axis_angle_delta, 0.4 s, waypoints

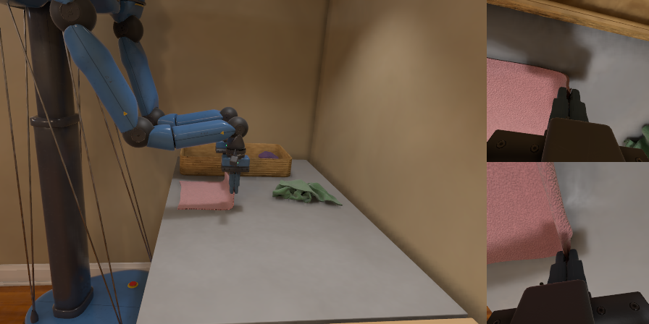R 538 -78 871, 0 0 -100, 99 16 0, 6. L 495 162 871, 1 0 -100, 99 16 1, 6. Base. Camera 564 -1198 1306, 0 96 -28, 100 2 6

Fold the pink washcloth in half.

right position: -0.1 0.1 0.1; rotation: -0.25 -0.43 -0.87 0.5; gripper: 0.5
left position: 0.0 0.0 0.0; rotation: 0.82 0.19 -0.54 0.2; gripper: 0.6
base: 0.0 0.0 0.0
